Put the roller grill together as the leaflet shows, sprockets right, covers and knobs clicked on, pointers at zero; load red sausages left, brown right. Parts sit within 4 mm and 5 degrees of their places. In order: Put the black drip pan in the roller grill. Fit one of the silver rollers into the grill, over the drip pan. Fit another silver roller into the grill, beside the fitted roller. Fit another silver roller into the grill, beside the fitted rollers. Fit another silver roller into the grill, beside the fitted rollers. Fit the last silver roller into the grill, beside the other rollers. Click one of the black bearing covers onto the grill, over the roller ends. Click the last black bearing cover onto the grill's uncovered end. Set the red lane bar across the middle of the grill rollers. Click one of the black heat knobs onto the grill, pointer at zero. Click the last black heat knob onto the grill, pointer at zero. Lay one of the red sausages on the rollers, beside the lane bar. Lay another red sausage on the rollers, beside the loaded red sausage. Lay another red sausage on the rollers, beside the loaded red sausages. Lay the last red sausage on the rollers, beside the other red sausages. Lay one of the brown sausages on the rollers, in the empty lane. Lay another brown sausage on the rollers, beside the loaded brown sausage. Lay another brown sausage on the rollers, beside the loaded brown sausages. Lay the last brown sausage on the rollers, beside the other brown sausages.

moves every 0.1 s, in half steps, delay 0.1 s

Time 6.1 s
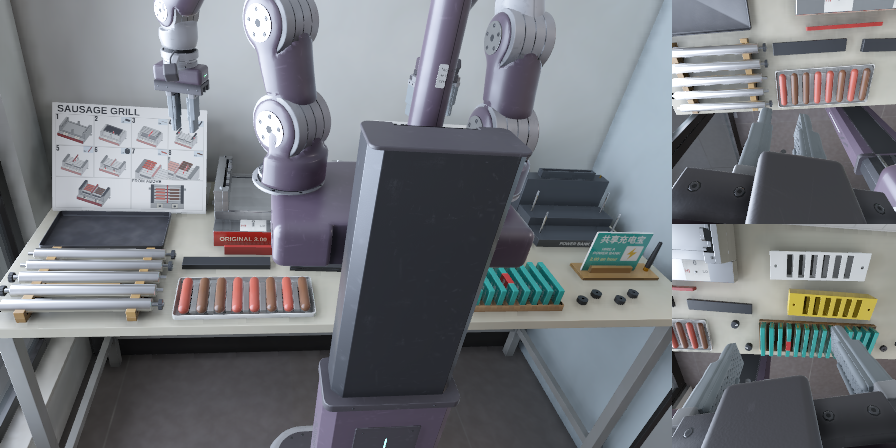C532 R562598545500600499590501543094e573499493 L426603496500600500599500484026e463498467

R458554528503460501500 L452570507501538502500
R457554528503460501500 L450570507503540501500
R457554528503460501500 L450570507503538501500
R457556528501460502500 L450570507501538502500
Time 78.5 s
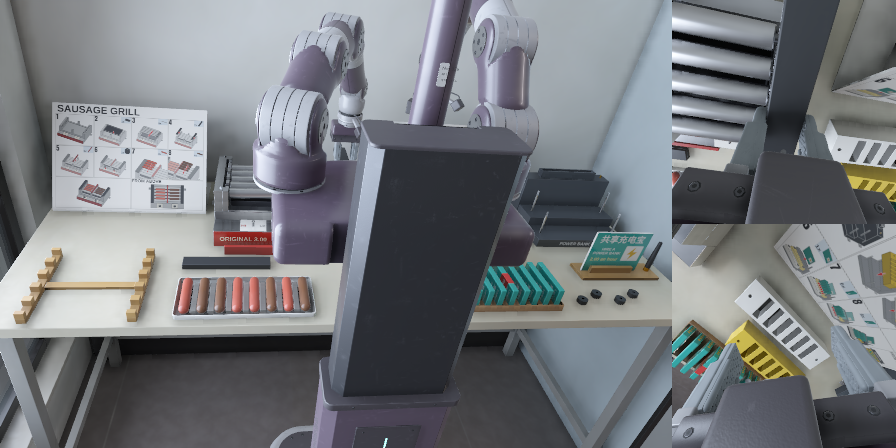C532 R567626569500600500538500592094e573521519 L519650577501600501599499515035e505550523

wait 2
L497514497
L496528495497502499500
L499532496
L499524498
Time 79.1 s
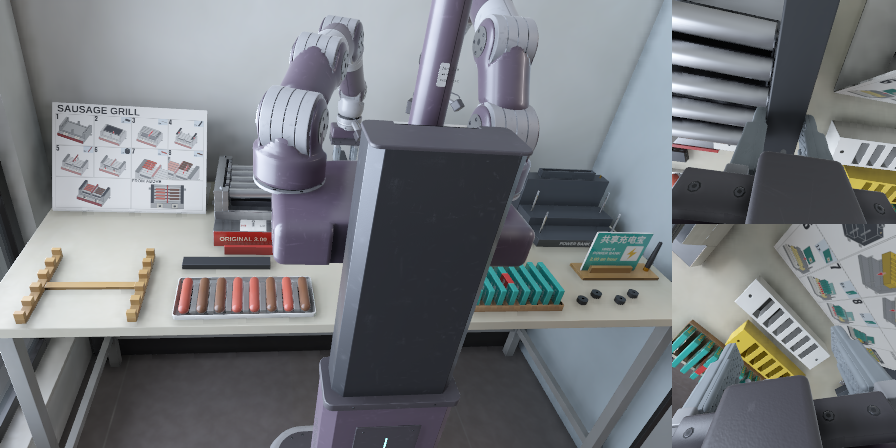C532 R567626569500600500538500592094e573521519 L519654577501600500599499514035e505554524

L499526496
L499526496
L499520496
hold
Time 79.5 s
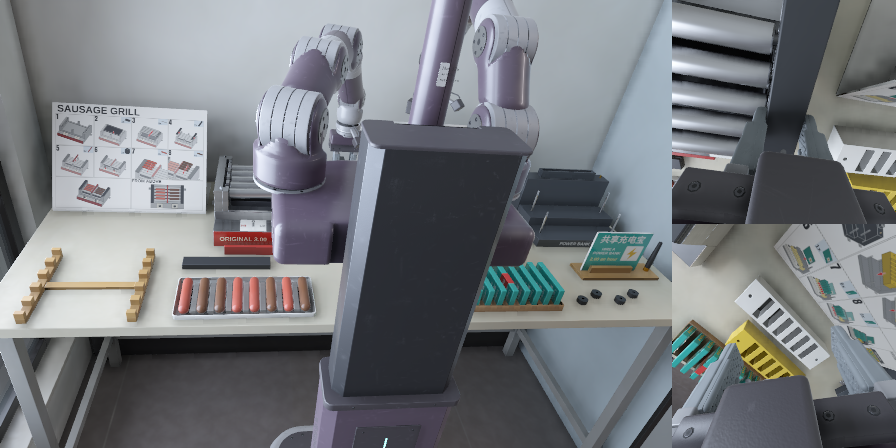C532 R567626568500600500538500592094e573521519 L519657577501600501599499514035e505557525

hold
L499512496500500500500
L499506496
L499500496
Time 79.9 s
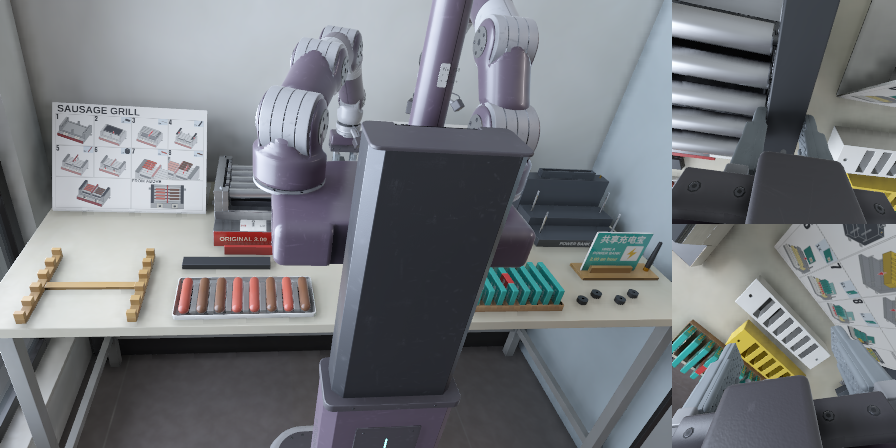C532 R567626569500600500538500592094e573521519 L519657577501600501599499514035e505557525

L499496496
hold
L499494496
hold
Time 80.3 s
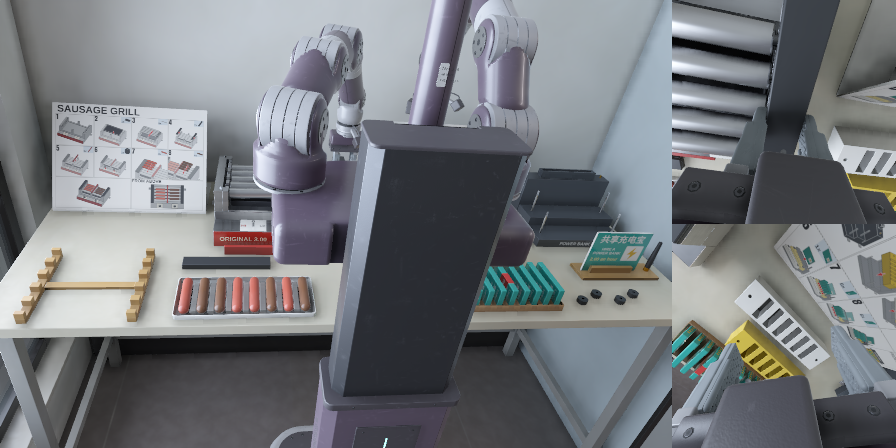C532 R567626569500600500538501592094e573521519 L519657577501600501599499514035e506556525

hold
L499496498500500500511
hold
L499496496
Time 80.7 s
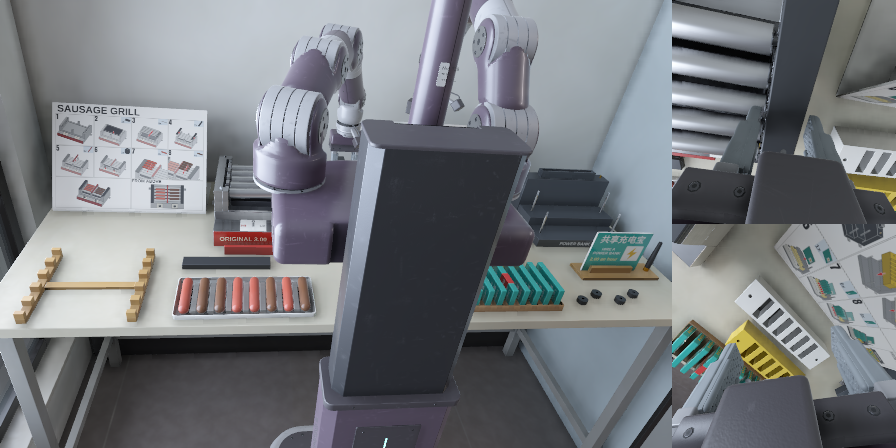C532 R567626569500600500538500592094e573521519 L519657578501600501599499514046e506556525

hold
L499486498
L499462498
L487452485500508500504
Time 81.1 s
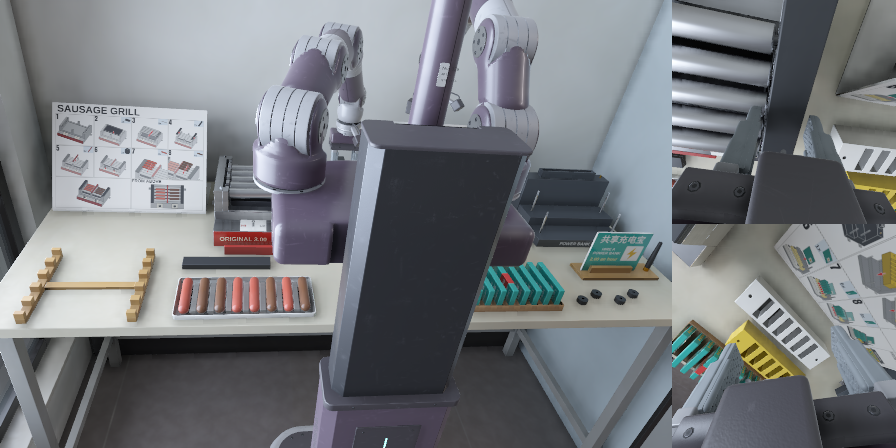C532 R567626569500600500538501592094e573521519 L519654578501600501599499514046e505554524

L467466462500520500500
L451486444500530500500
L442494436500536500500
R497498499 L440498435500538500500
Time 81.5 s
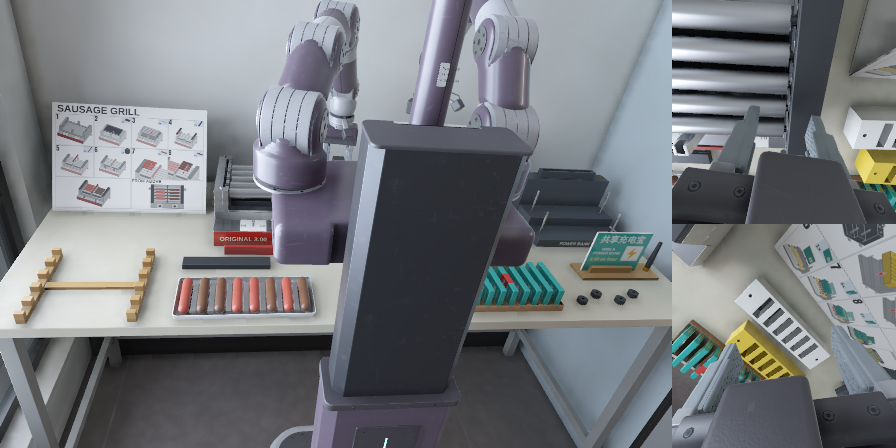C532 R567626569500600500538501592094e573521519 L510649568501600501600499495050e501542520

L440500435498538501500
L442500435498538501500
L442498435498538501500
L440498435501538502500
